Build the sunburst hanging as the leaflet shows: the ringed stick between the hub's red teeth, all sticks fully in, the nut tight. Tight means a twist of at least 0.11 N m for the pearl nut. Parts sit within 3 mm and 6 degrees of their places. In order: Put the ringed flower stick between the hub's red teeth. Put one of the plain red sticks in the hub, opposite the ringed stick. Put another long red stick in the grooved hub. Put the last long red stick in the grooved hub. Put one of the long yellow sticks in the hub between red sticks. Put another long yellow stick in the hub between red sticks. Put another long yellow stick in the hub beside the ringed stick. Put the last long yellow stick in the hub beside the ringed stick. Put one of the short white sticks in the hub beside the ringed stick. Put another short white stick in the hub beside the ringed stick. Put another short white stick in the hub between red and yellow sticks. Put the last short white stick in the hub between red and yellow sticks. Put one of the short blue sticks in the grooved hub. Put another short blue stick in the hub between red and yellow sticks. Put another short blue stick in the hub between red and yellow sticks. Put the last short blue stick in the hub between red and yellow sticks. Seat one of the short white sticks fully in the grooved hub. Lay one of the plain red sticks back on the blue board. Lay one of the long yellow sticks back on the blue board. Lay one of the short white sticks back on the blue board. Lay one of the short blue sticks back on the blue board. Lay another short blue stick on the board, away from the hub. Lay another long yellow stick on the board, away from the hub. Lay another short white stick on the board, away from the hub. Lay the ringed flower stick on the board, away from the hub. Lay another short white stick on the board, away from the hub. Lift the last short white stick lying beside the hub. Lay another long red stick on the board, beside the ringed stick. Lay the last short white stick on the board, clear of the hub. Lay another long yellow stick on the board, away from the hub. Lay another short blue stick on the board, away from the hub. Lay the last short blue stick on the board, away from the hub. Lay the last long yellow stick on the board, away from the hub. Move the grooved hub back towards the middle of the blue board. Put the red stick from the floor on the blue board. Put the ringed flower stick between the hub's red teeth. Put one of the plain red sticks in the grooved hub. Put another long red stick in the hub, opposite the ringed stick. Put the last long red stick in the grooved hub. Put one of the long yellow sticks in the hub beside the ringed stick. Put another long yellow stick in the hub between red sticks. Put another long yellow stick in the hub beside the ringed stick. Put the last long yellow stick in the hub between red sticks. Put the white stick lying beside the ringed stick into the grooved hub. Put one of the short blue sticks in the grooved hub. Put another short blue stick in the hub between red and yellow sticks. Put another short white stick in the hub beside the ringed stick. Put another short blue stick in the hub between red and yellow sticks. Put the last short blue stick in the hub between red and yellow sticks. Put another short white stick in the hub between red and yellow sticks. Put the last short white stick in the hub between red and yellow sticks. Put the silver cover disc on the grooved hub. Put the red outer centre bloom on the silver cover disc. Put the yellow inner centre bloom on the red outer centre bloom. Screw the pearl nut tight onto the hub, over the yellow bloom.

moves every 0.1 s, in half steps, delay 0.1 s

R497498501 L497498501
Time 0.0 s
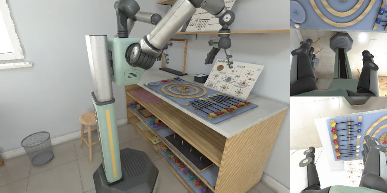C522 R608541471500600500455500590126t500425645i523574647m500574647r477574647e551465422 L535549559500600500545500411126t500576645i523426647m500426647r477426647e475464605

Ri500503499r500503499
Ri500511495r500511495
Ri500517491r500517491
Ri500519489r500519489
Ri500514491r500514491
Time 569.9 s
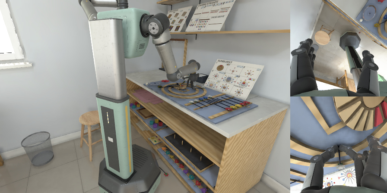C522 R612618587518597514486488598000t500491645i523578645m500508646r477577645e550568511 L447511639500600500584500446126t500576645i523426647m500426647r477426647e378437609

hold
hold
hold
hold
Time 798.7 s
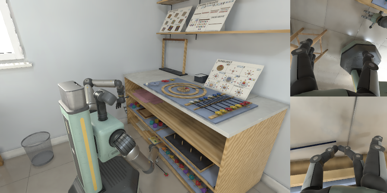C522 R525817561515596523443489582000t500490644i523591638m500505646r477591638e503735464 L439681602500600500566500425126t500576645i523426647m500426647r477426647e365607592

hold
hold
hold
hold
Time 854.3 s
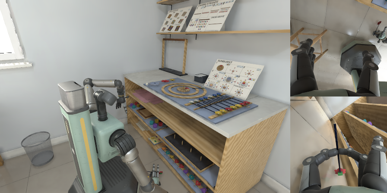C522 R513807517479494598545411504000t500489629i523591639m500505630r477591639e501739432 L439681601500600500566500425126t500576645i523426647m500426647r477426647e366607593

R501502501499500501500
R500502500
R500502500
hold
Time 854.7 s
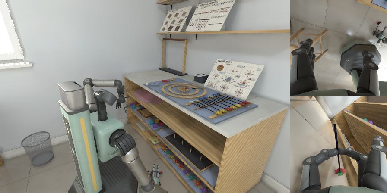C522 R513808517479494598546411504000t500489629i523591639m500505630r477591639e502739433 L439681601500600500566500425126t500576645i523426647m500426647r477426647e366607593

hold
hold
R499500499
R499504499
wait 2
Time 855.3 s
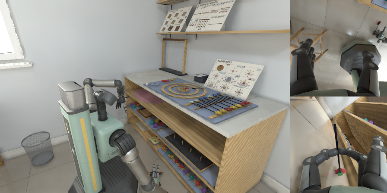C522 R513809517479494598546411505000t500489629i523591639m500506630r477591639e502739433 L439681601500600500566500425126t500576645i523426647m500426647r477426647e366607593

hold
Rt500502499m500498499
Rt500499500m500499500
Rm500501500
hold
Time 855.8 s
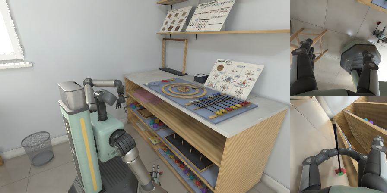C522 R513809517479494598545411505000t500488629i523591639m500506631r477591639e502739433 L439681601500600500566500425126t500576645i523426647m500426647r477426647e366607593

Rt500498500m500502500
Rt500495500i500506496m500507500r500506496
Rt500494500i500506495m500509500r500508493
Ri500509493r500508493
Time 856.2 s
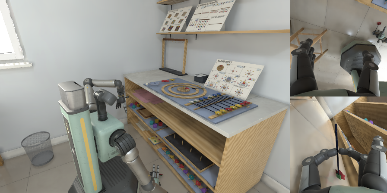C522 R513809517479494598546411505008t500485629i523594637m500511630r477594637e502739433 L439681601500600500566500425126t500576645i523426647m500426647r477426647e366607593

Rt500498500r500507494
Ri500507494
Rr500506495
Ri500504497r500506495
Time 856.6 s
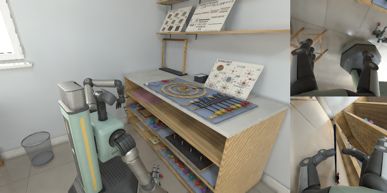C522 R513809517479494598545411505015t500483629i523599632m500515631r477596635e502739433 L439681601500600500566500425126t500576645i523426647m500426647r477426647e366607593

Rr500506495
Rr500504496
hold
Rr500501499
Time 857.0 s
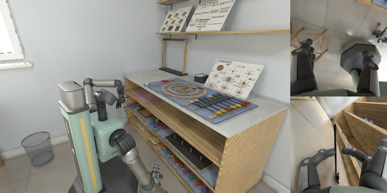C522 R513809517479494598545411505015t500483629i523602630m500515631r477601630e502739433 L439681601500600500566500425126t500576645i523426647m500426647r477426647e366607593

hold
hold
R498498504493498496500e484506474
R498496504483494488500
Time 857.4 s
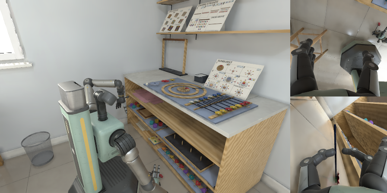C522 R513809518478496598544411507015t500483629i523603629m500515631r477602629e501739431 L439681601500600500566500425126t500576645i523426647m500426647r477426647e366607593

R501498499476492484500
R504502496474492481500
R503508497472492479500
R501508499474492481500
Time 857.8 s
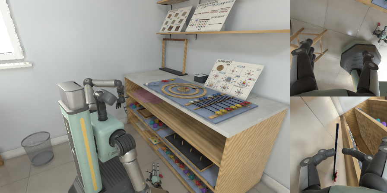C522 R513810517473521594529409529015t500483629i523603629m500515631r477602629e491741419 L439681601500600500566500425126t500576645i523426647m500426647r477426647e366607593

R501508501474494481500
R501510501474496481500
R500510500472496482500
R500512500471496481500
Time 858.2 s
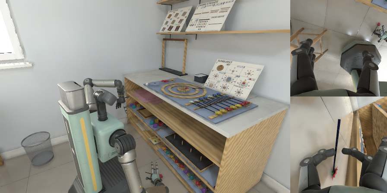C522 R513813517474541587516413546015t500483629i523603629m500515631r477602629e486741413 L439681601500600500566500425126t500576645i523426647m500426647r477426647e366607593

R500512503471498481500
R499512501472498482500
R500510500472498485500
R500508500471498487500
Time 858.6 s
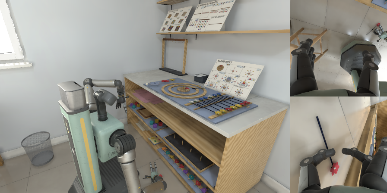C522 R513816517479562576504423564015t500483629i523603629m500515631r477602629e484740411 L439681601500600500566500425126t500576645i523426647m500426647r477426647e366607593

R501506501468500486500
R501508501469500488500
R500508503469502488500
R499508501469502488500
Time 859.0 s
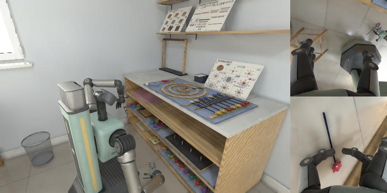C522 R513819517487582556498443582015t500483629i523603629m500515631r477602629e485741413 L439681601500600500566500425126t500576645i523426647m500426647r477426647e366607593

R500506503471502489500
R500506503469502491500
R500502503468502492500
R501498501468502495500
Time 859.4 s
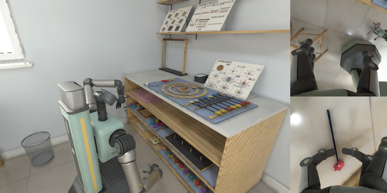C522 R514820517493592538496461592015t500483629i523603629m500515631r477602629e487742419 L439681601500600500566500425126t500576645i523426647m500426647r477426647e366607593

R501498501468504495500
R499498501468504495500e494510561
R499496501470504495500
R500498503473502495500
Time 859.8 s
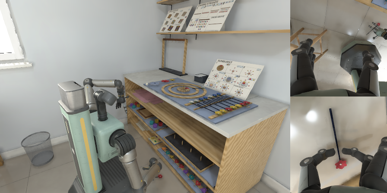C522 R514820517498599516498484599015t500483629i523603629m500515631r477602629e487744431 L439681602500600500566500425126t500576645i523426647m500426647r477426647e366607593

R501498501480502497500
R500498500487500498500
hold
R499498501497500500500
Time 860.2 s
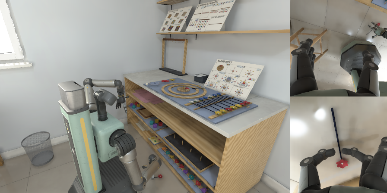C522 R514820517500600506498494600015t500483629i523603629m500515631r477602629e486744438 L439681602500600500566500425126t500576645i523426647m500426647r477426647e366607593

hold
hold
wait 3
R503500500
hold
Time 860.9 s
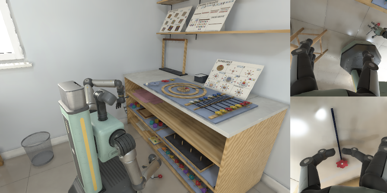C522 R514820517500600505498495600015t500483629i523603629m500515631r477602629e486744439 L439681602500600500566500425126t500576645i523426647m500426647r477426647e365607593

hold
hold
R487508498501492501500
R477516497503484500500
